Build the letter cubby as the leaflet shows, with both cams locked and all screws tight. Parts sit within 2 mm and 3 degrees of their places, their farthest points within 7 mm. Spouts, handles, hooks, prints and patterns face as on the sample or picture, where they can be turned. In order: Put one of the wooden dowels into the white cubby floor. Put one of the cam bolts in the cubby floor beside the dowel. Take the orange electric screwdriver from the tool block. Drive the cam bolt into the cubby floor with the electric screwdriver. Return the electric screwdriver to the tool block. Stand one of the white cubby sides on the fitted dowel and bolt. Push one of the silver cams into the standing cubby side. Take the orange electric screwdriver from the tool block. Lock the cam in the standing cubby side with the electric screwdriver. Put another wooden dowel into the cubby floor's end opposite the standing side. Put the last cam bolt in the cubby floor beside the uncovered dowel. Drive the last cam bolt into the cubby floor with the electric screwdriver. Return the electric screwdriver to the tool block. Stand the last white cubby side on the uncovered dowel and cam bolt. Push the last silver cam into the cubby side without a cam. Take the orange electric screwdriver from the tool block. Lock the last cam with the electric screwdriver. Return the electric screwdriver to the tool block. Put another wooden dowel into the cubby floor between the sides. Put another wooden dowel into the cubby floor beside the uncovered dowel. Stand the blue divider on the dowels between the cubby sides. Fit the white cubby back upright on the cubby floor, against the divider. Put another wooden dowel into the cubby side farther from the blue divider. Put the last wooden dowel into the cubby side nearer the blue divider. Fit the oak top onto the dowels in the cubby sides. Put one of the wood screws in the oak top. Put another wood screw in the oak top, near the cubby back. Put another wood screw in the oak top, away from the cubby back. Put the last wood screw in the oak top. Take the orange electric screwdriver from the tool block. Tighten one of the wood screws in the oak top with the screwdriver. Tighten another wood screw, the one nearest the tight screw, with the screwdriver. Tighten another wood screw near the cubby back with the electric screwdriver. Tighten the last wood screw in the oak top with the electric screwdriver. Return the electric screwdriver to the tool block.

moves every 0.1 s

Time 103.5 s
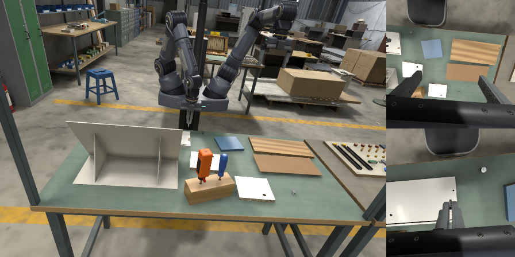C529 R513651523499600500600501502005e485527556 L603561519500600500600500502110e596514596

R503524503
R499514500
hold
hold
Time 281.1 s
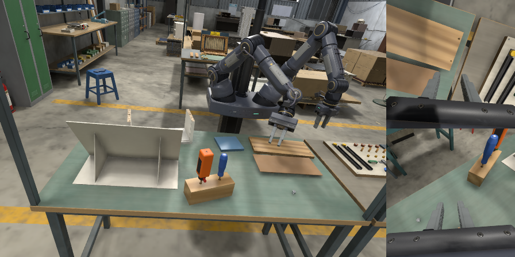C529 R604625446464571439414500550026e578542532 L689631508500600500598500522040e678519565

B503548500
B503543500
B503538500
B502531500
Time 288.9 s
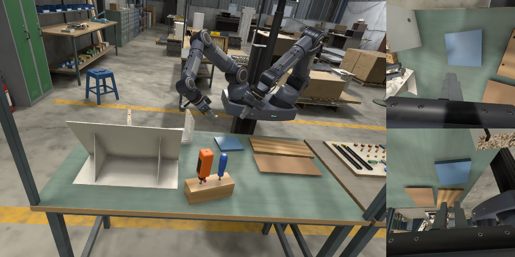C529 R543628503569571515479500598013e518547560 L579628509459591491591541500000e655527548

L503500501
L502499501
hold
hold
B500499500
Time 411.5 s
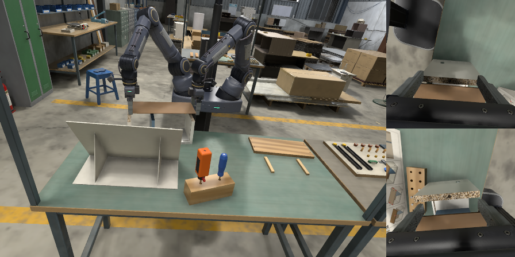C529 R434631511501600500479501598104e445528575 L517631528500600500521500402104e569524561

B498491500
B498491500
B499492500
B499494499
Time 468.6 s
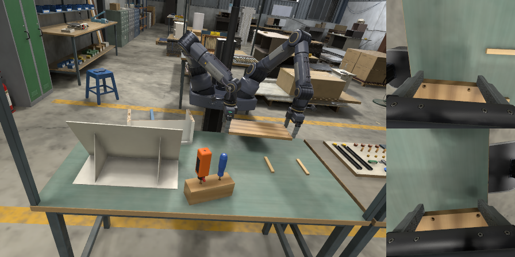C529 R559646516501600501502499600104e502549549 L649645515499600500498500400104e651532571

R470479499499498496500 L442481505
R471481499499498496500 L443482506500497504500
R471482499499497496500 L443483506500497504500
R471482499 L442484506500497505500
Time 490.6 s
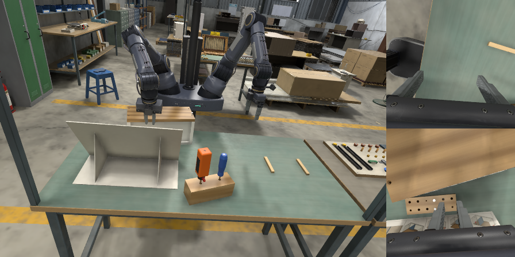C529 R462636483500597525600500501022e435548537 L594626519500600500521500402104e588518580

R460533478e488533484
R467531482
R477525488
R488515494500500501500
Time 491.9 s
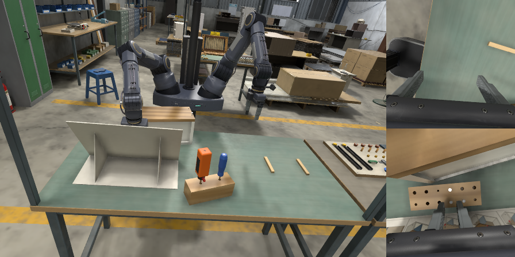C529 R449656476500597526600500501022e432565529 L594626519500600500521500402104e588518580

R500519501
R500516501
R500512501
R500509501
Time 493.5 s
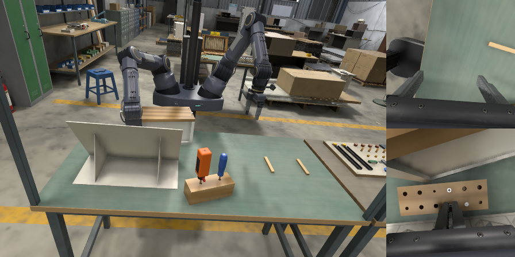C529 R449665476500597526600500501006e432570527 L594626519500600500521500402104e588518580

R500475502
R500468502499499500500
R500467502500498500500
R498460504500496500500e497481510
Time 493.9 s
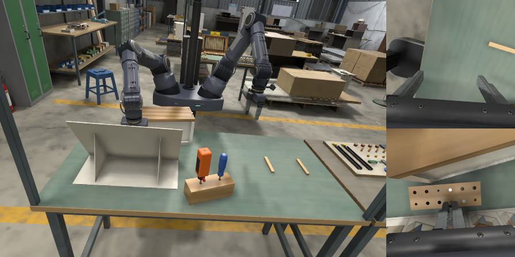C529 R449653476500597525600500503006e432562530 L594626519500600500521500402104e588518580

R496452508500494500500
R492448514500493500500
R490449519500493500500
R488450523500493500500
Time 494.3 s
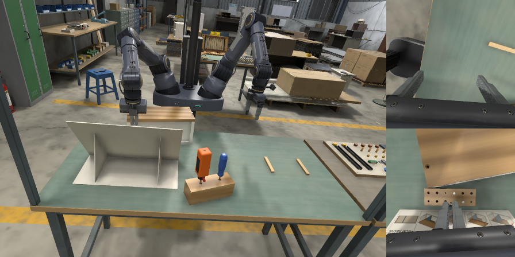C529 R446632481497597524599500513006e429549539 L594626519500600500521500402104e588518580

R486452526501493500500
R484456531501492500500
R482463533501492500500
R484484529500494500500
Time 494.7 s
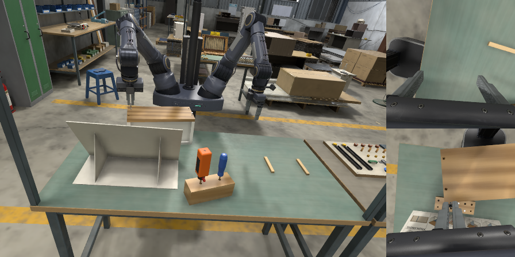C529 R439613493494597524597500524006e425536553 L594626519500600500521500402104e588518580

R489509521501496500500
R494521511e492504501
R498523504500499501500
R500514501
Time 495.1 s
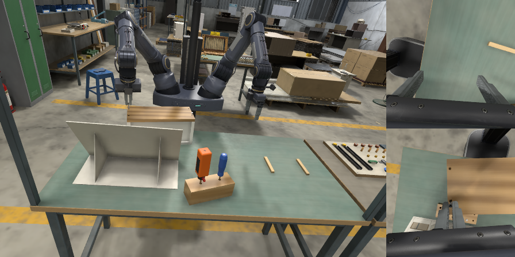C529 R436620498493597525596500528006e422535555 L594626519500600500521500402104e588518579

hold
hold
hold
R499506499498500500500
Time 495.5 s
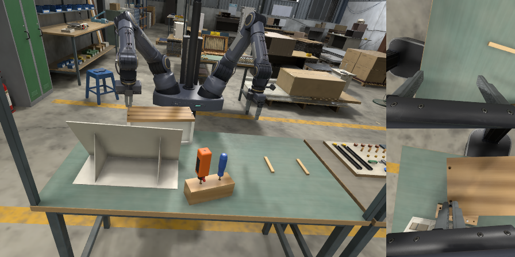C529 R436621499492597524596501528006e422535555 L594626519500600500521500402104e588518580

R498513498496501500500
R499514500
R500510501
R500508501
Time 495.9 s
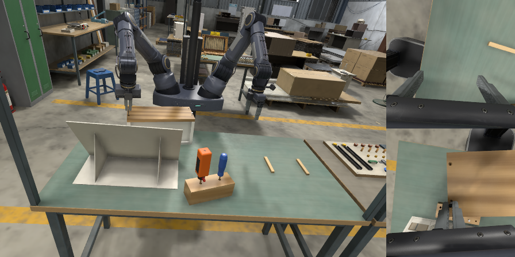C529 R436626498493597521596501527006e421536555 L594626519500600500521500402104e588518580

R500507501
hold
hold
hold
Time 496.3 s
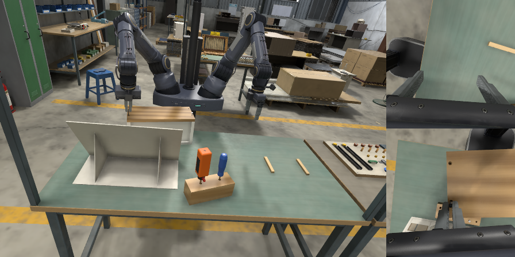C529 R436627498492597521596502527006e421537554 L594626519500600500521500402104e588518579

hold
R500497501
R500490502
R500483502
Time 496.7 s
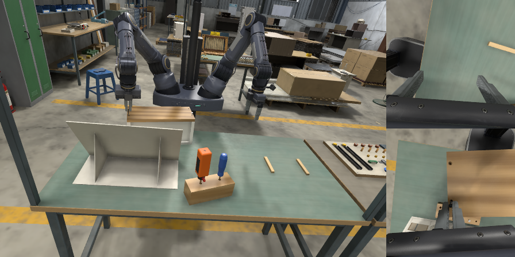C529 R436625498493597521596501527006e422536555 L594627519500600500521500402104e588518579

R500482502
R500489501
hold
hold
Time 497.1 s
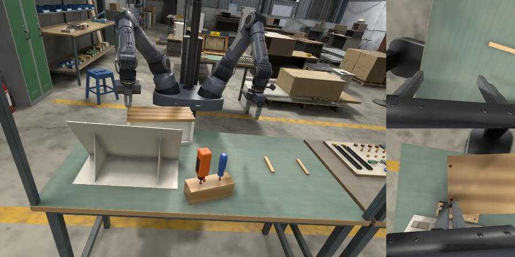C529 R436621498493597521596501527006e422535556 L594626519500600500521500402104e588518580

hold
R500506501501499500500
R500512501
R499513501
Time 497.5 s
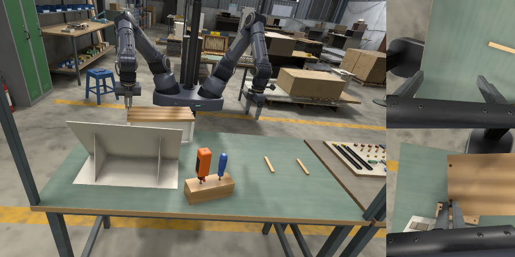C529 R436623498492597522596501528006e422536555 L594626519500600500521500402104e588518580

R499511502
R500508502
R500506501
R500503501
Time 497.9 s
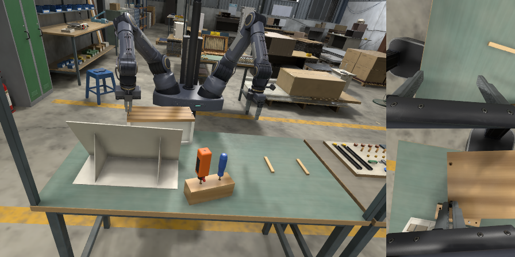C529 R435627498492597522596501528006e422537554 L594626519500600500521500402104e588518580

R500501501
R500500501500500500500
hold
R500500501
R500503501
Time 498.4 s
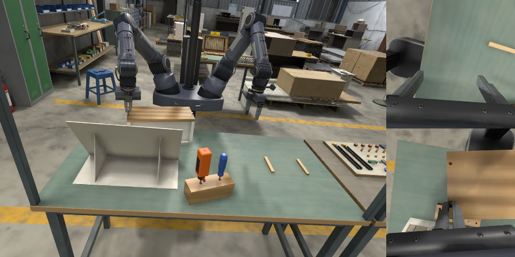C529 R435628498493597522596501528006e422537553 L594626519500600500521500402104e588518580

R500506501
R500508501
R500507501
R500504501
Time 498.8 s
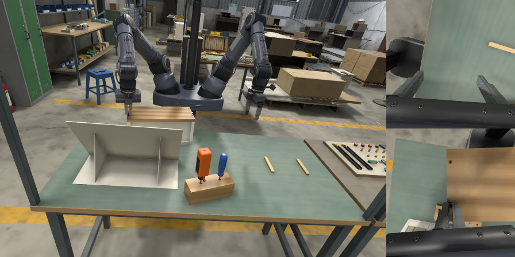C529 R435631498492597522596501528006e421538553 L594626519500600500521500402104e588518580

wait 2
R500500501
R500500501500500500510
R500499501
hold
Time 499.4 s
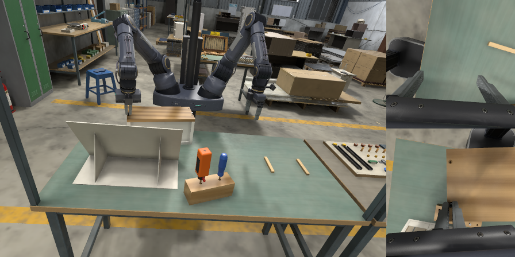C529 R435631498492597523596501528006e422538552 L594626519500600500521500402104e588518579

hold
hold
hold
R500498500
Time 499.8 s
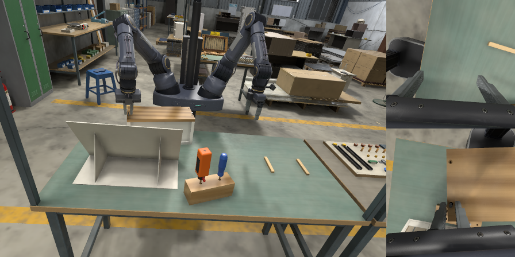C529 R435631498492597523596501528016e422538552 L594626519500600500521500402104e588518580

R500491498
R501484493500500500506
R502486476
R503494460e508525471
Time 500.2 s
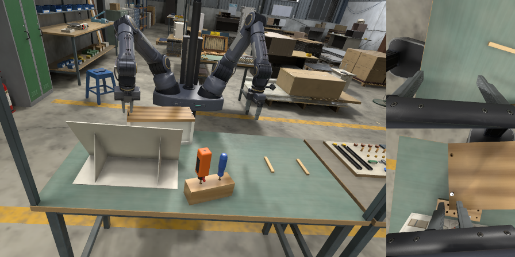C529 R436626490492597523596501528022e423539550 L594626519500600500521500402104e588518580

R506507452500503500500
R510518455500506500500
R515530464500508500500
R518539477500510500500
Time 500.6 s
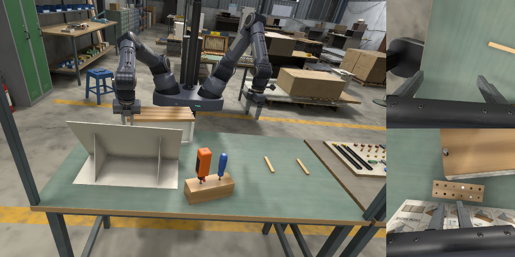C529 R442635473495597524598500519022e430555535 L594626519500600500521500402104e588518580

R519542499500511500500
R519538519500511500500
R515524530500509500500
R510511530500507500500
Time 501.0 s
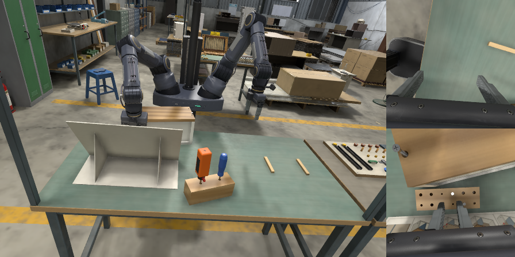C529 R449649480498597525600500504022e431558533 L594626519500600500521500402104e588518580

R504502519
hold
hold
hold
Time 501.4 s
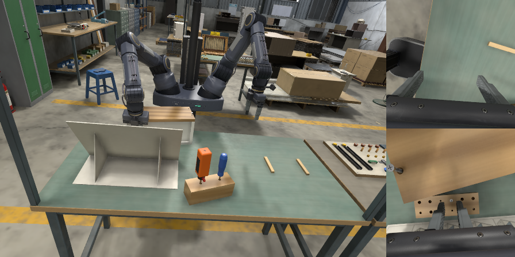C529 R449649483499597525600500502022e429556535 L594626519500600500521500402104e588518580

R500509501501500499500
R500519501e496516493
R500524500
R500522500500501500500
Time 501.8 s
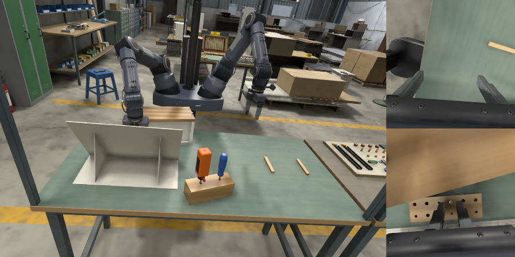C529 R449658483500596527600500502022e428560533 L594626519500600500521500402104e588518580

R500519501
R500515502
R500512501
R500510501
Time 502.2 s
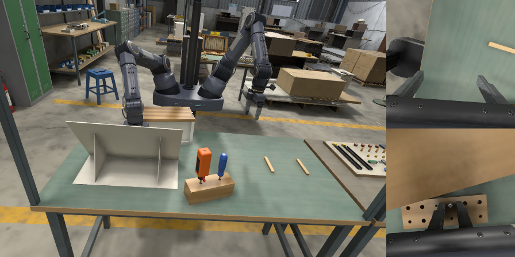C529 R449664483500596527600499501022e429565531 L594626519500600500521500402104e588518580

hold
R500500501
R500499501500500500478
hold
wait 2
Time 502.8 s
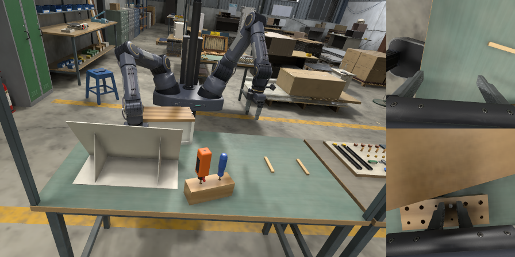C529 R449665483500596527600500501020e429565530 L594626519500600500521500402104e588518580

hold
hold
hold
hold
R500487501
